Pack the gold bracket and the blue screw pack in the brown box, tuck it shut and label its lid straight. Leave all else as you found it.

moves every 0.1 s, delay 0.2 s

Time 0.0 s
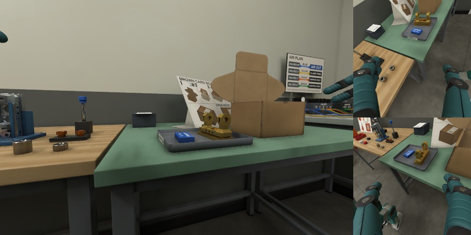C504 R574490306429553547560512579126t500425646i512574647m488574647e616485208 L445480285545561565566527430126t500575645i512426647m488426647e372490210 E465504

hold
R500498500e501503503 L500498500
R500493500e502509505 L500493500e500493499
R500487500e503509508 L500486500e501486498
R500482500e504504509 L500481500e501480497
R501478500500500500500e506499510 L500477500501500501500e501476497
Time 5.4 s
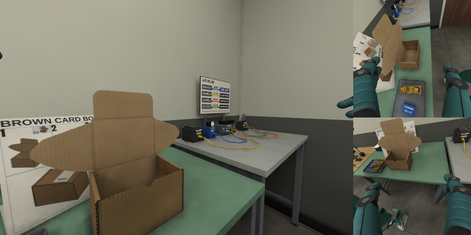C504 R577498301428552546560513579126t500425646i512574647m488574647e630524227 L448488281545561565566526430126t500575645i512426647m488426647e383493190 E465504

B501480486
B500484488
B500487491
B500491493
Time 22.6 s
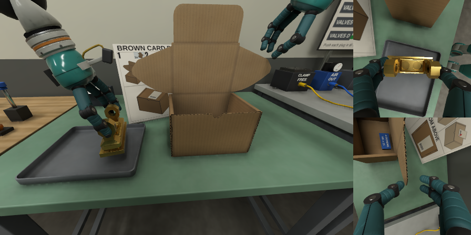C528 R568502354474591532501467594032t500475646i512524647m488524647e608477271 L461535318533594510530500405095t500557646i512444647m488444647e382484267 E503529

L513465502500482500500t500483501i500518500m500518500
L518466503500482500500t500484501i500517500
L523469503500482500500m500517500
L527473503500482500500t500485501i500516500
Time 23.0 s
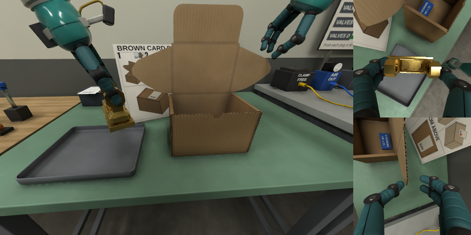C528 R568502354474591532501467594032t500475646i512524647m488524647e608477271 L466519319528594519556500417095t500557646i512444647m488445647e384477270 E503529

L531479504500482500500m500516500
L534483504500481500500t500485501i500515500
L536488503500481500500
L538492504501482500500t500486501m500515500
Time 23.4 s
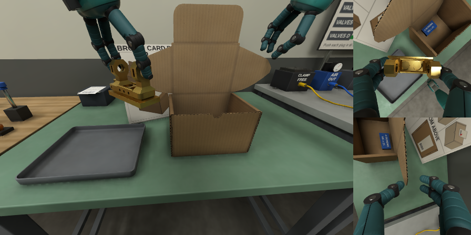C528 R568502354475591532501467594032t500475646i512524647m488524647e608477271 L478509321522594526577500436096t500557646i512444647m488445647e395472280 E503529

L539496503501482500500i500514500
L538497503500481499500t500487501m500514500
L538499503500481499500
L538501502501482500500
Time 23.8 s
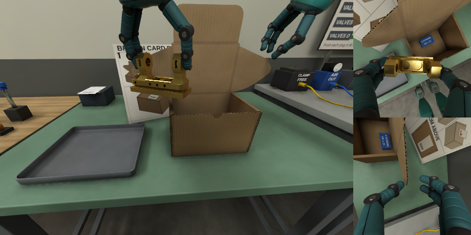C528 R568502354475591532501467594032t500475646i512524647m488524647e608477271 L493507323514594531590500457096t500558646i512445647m488445647e413470289 E503529

L538503502501482500500t500487501i500512500m500513500
L537504502500482500500t500488501
L536506502500483500500m500512500
L532506502501484500500i500512501
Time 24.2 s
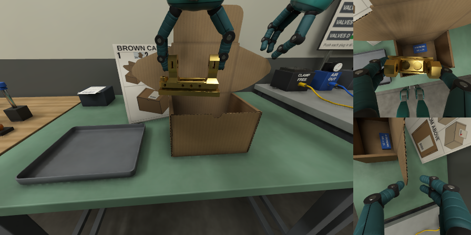C528 R568502354475591532501467594032t500475646i512524647m488524647e608477271 L511508324504594534599500488096t500558646i512445646m488445647e433468294 E503529

L520505501501490500500
L508501500501496499500t500489502i500511501
L501499500500499499500m500511501
hold
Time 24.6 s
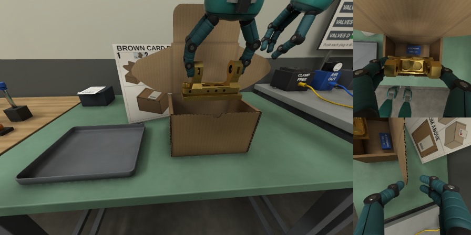C528 R568502354474591532501467594032t500475646i512524647m488524647e608477271 L522510325497594534600501507096t500558646i512445647m488445647e450468293 E503529

Lt500488501m500512500
Lt500486501i500513500m500513500
L500502499t500485501i500514500m500514500
L500515500
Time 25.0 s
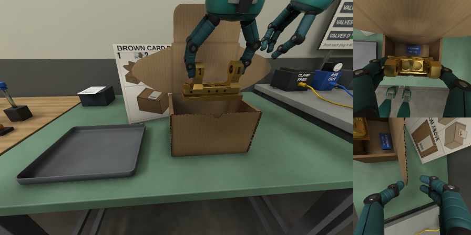C528 R568502354474591532501467594032t500475646i512524647m488524647e608477271 L522510325498594534600500508096t500558646i512444647m488445647e451468293 E503529

L501530501t500486501
L502539501
L502540501
L502540501
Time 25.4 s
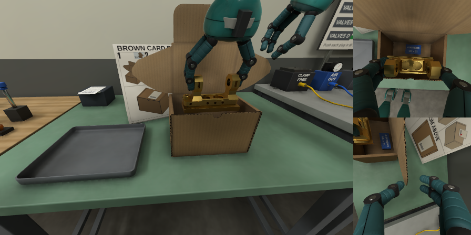C528 R568502354474591532501467594032t500475646i512524647m488524647e608477271 L523520325498594534600500508096t500558646i512444647m488445647e451472293 E503529

L502539501
L502534501t500487501i500513500
L501527502
L500520502
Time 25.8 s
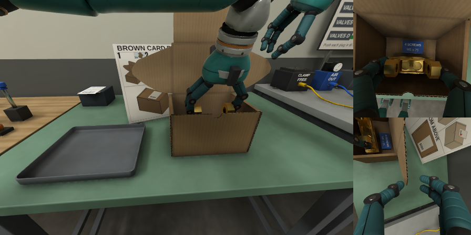C528 R568502354474591532501467594032t500475646i512524647m488524647e608477271 L524538326498594534600500508096t500558646i512444647m488445647e451482292 E503529

L500514501
L500506501
Lt500488501i500512501m500512501
hold
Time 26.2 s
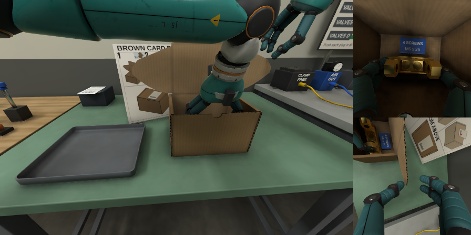C528 R568502354474591532501467594032t500475646i512524647m488524647e608477271 L524547327498594534600500508096t500558646i512445646m488445647e452487291 E503529

hold
L500500500t500494501i500506501m500506501
L500499500t500501500i500501500m500501500
L500497500t500502500i500499500m500499500
L500493499t500503500i500498500m500498500
L500480496t500503500i500496500m500496500
L500471493t500507500i500492500m500492500
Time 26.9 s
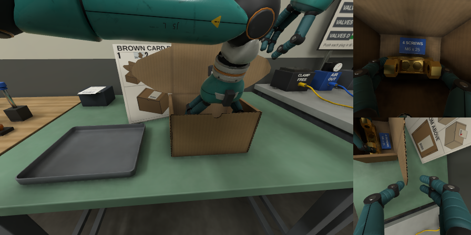C528 R568502354474591532501467594032t500475646i512524647m488524647e608477271 L524546327497594534600500508100t500560646i512443646m488443647e452487291 E503529

L500479494t500509500i500489500m500489500
hold
Lt500503500
hold
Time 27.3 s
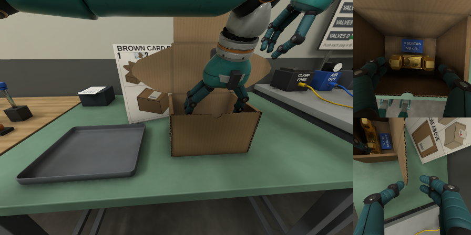C528 R568502354474591532501467594032t500475646i512524647m488524647e608477271 L524537325498594534600500507115t500567646i512435647m488435647e451482292 E503529

L500499500
hold
R500499500
L500499500
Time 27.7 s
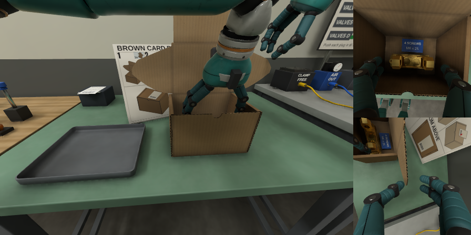C528 R568502354474591532501467594032t500475646i512524647m488524647e608477271 L524537325498594534600500508122t500570646i512431646m488431647e451482292 E503529

hold
hold
hold
L499486495501507502500t500491500i500509500m500509500
L499471491501514504500t500488500i500512500m500512500
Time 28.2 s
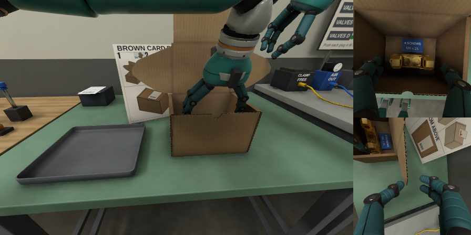C528 R568502354474591532501467594032t500475646i512524647m488524647e608477271 L524537325498594534600500508123t500570646i512431646m488431647e451482292 E503529

R499499499 L497465490502517504500t500489500i500512500m500512500
L494467491502518504500t500493500i500512500m500511500e488483502
R500500499 L490467493501518505500t500496500i500512500m500512500
L487468496501517505500t500496500i500512500m500512500
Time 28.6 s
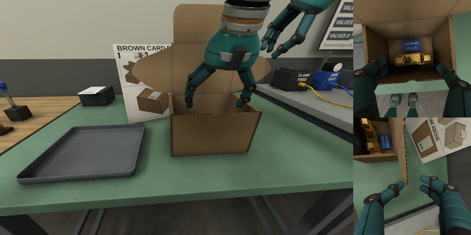C528 R568502354474591532501467594032t500475646i512524647m488524647e608477271 L523527322500593536599504491100t500559646i512442647m488442647e449475293 E503529

R500501499 L484469499502517504500t500494500i500512500m500512500
R499500499 L480471501502517504500t500492500i500512500m500512500
L477474504501517505500t500491500i500512500m500512500
L475477507501516505500t500491500i500512500m500512500
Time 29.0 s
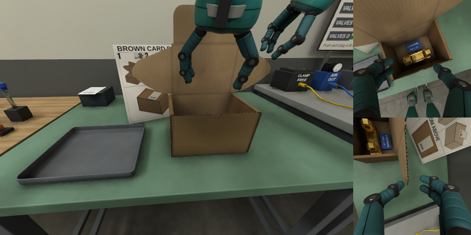C528 R568502354474591532501467594032t500475646i512524647m488524647e608477270 L518513320504592539593511464081t500554646i512456647m488456647e441468294 E503529

L472481509501516504500t500491500i500512500m500512500
L471483511501517504500t500491500i500505500m500505500
R499499499 L470487513502517504500t500489500i500505500m500506500
L470490515502517504500t500488500i500504500
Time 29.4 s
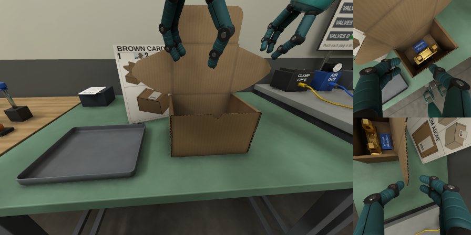C528 R567502354474591532501467594032t500475646i512524647m488524647e608477270 L509504322507592539582517445059t500544646i512468647m488468647e428461293 E503529

L470492516501517505500t500488500
L470494517502517505500t500494499i500506499m500506499
R500500499500499500500 L469496519502517504500t500496499i500501500m500501500
L470498520501517504500
